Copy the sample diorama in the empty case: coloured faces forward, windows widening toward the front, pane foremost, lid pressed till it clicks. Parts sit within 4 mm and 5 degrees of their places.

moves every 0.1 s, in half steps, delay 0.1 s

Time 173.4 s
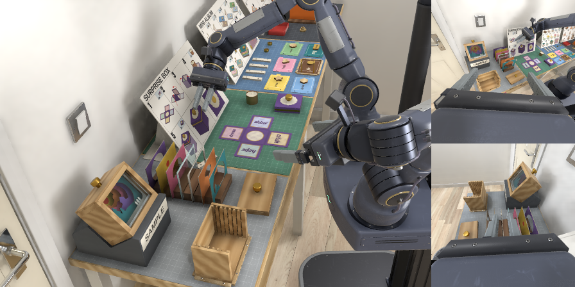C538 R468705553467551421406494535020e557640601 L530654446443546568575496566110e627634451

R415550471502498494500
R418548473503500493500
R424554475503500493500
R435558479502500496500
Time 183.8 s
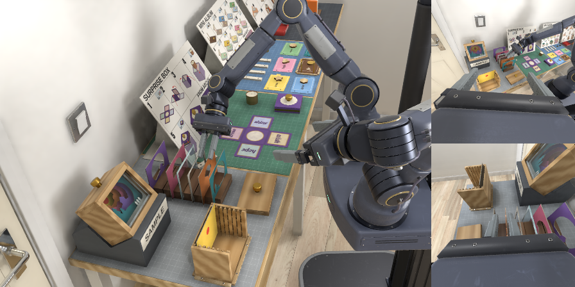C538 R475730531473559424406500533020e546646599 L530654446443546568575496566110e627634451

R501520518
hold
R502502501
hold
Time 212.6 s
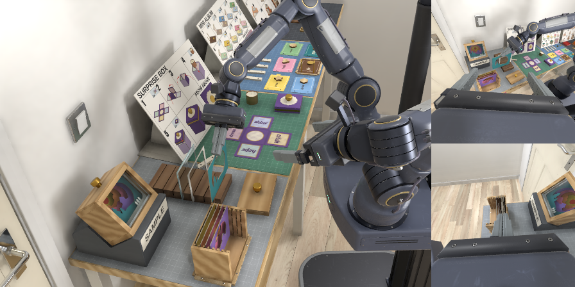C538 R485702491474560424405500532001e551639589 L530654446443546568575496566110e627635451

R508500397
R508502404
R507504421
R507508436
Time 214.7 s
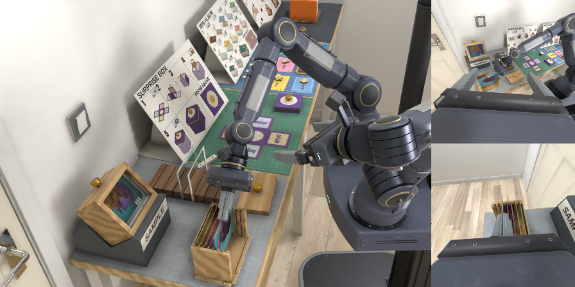C538 R487732464475560424405500531001e531655568 L530654446443546568575496566110e627635451

R503524503500500500510
R502510501500500500507
R502502501
hold
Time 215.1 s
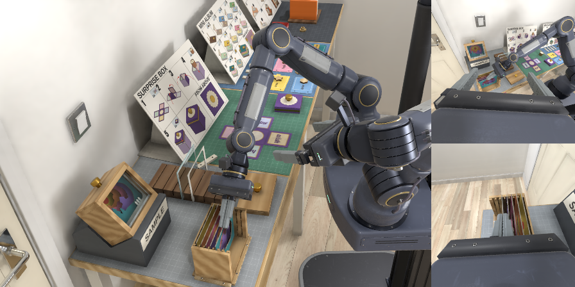C538 R487736464475560424405500531001e530658567 L530654446443546568575496566110e627635451

hold
hold
hold
hold
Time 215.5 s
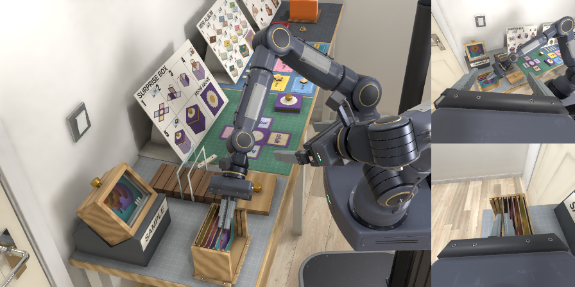C538 R487736464475560424405500531005e530658567 L530654446443546568575496566110e627635451

hold
R503480503
R501460507500500500515
R496454524
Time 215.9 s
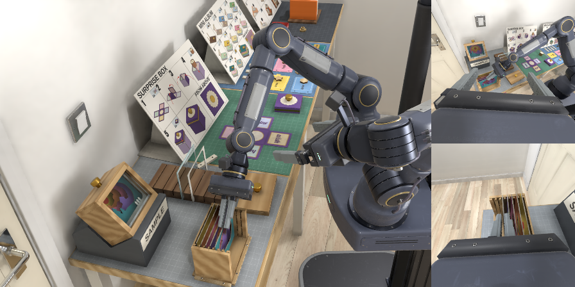C538 R487734464475560424405500531005e532655568 L530654446443546568575496566110e627635451

R487458547
R479476576498500499500e502498574
R475494598
R471502607
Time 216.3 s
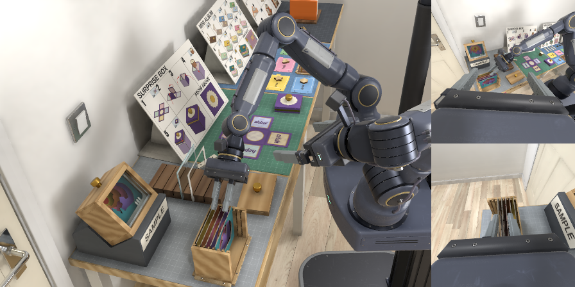C538 R483727476475560424405500532020e533654582 L530654446443546568575496566110e627634451

R473502608
R473502606497500501500
R471500607
R472502605
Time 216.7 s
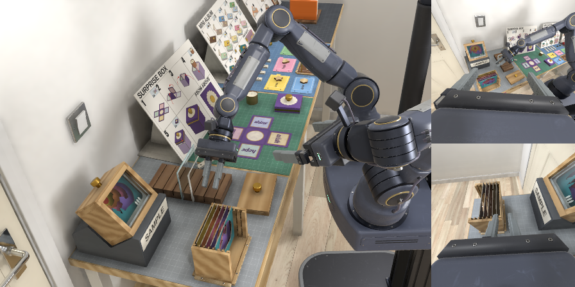C538 R477728497475559423405500532020e535656596 L530654446443546568575496566110e627634451

R471502607
R472502605e519524564
R475502598497500501500e517526557
R477508586e513522542
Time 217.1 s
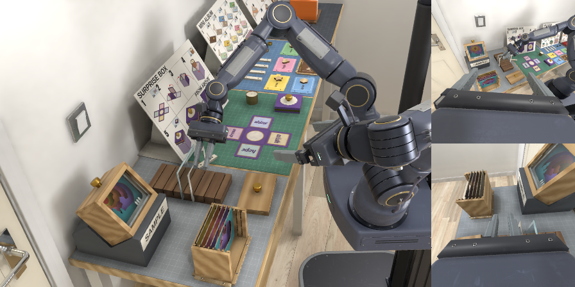C538 R470729523474559423405500532020e540661614 L530654446443546568575496566110e627634451

R482512568e509520532
R489518541
R496520520
R500512506
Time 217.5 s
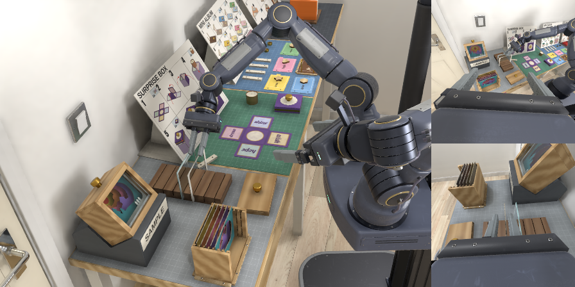C538 R466732535474558422405500532020e541665619 L530654446443546568575496566110e627635451

hold
hold
hold
hold
R503512499
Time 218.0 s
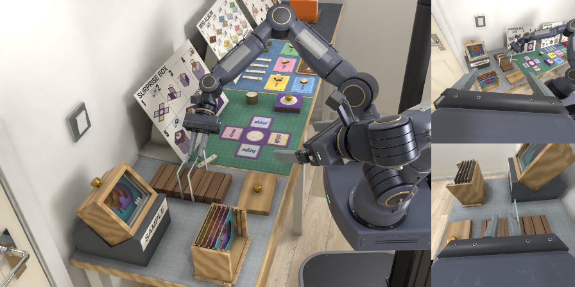C538 R466733536474558423405500532020e541666620 L530654446443546568575496566110e627635451

R503526497
R503526497
R503518499
R502506501
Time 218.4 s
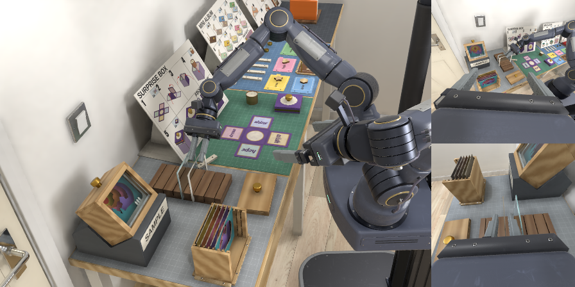C538 R466738535474558423405500532020e539669620 L530654446443546568575496566110e627635451

hold
hold
R503498499500500500480
hold
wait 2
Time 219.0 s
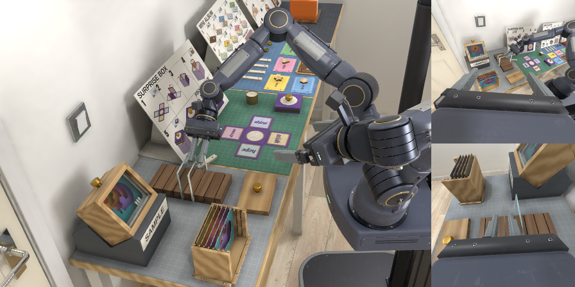C538 R466738535474558423405500532012e539669620 L530654446443546568575496566110e627635451

hold
hold
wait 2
R502468501
R502436501
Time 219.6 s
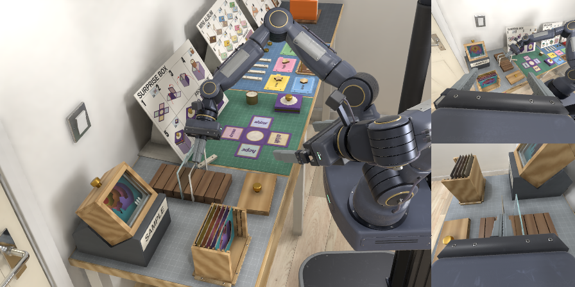C538 R466738535474558423405500532001e540667620 L530654446443546568575496566110e627635451

R502410501
R503400499
R503392493e532450481
R507396483e528456479
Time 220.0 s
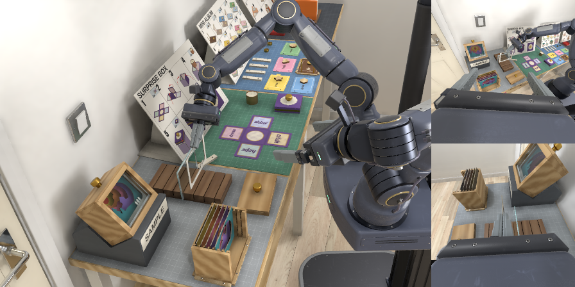C538 R466718535474558423405500532001e547656616 L530654446443546568575496566110e627635451

R515414459e520462472
R524438432e510468465
R531464411e499474461
R532488403e491482459
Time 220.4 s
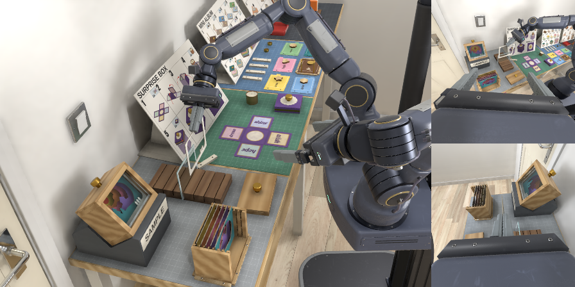C538 R469703526474558423405500532001e550650611 L530654446443546568575496566110e627635451

R532498401e486488455
R534500403
R537500401
R535500400
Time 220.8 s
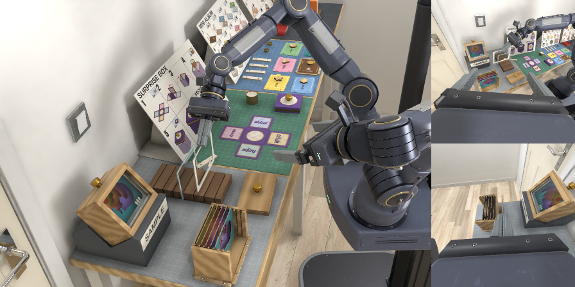C538 R477702502474558423405500532001e546646598 L530654446443546568575496566110e627634451

R535500400
R534500402
R533500405
R531500409
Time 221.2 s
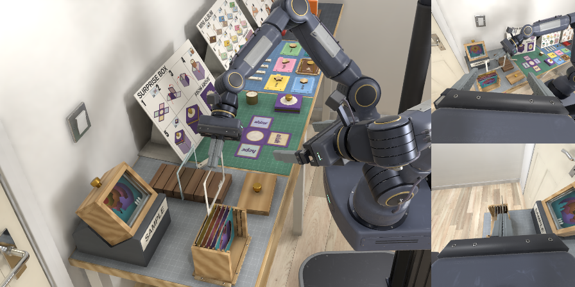C538 R484702480474558423405500532001e544643582 L530654446443546568575496566110e627634451

R529504421
R523508438
R515514465
R510516482
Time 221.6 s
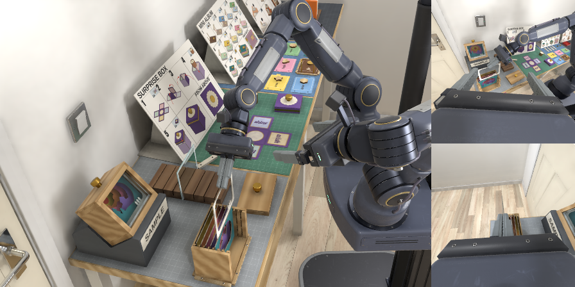C538 R489704464474558423405500532001e544643571 L530654446443546568575496566110e627634451

R506512496
hold
hold
hold
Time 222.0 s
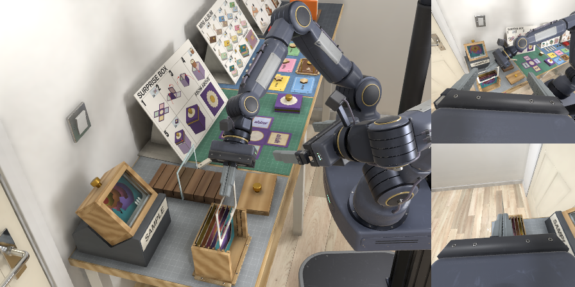C538 R490706462474558423405500532001e543643570 L530654446443546568575496566110e627634451

hold
R501514503500498500500
R500530504
R500540504
R503544503499500502500
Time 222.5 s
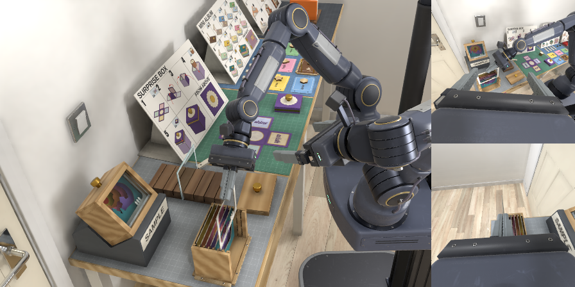C538 R489712463475558423405500531001e540646570 L530654446443546568575496566110e627634451

R504564502
R504582502
R501584503
R501570503
